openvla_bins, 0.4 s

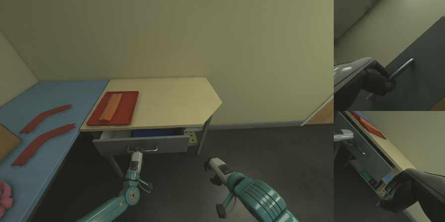R 178 260 501, -4 63 77, -21 -76 61, 26, tips 15 26 124, 21 67 125, 4 67 126. L -141 219 684, 1 -20 98, -1 98 20, 0, tips 15 -45 122, 22 -51 125, 4 -43 122. Base. Head 0 41. Camera 1327, 0 -75 -66

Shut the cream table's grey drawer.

128 128 128 128 128 128 69 128 128 128 128 128 128 128 128 128 126 114 144 128 128 128 0 129 128 128 128 128 128 128 128 128 128 128 128 128 128
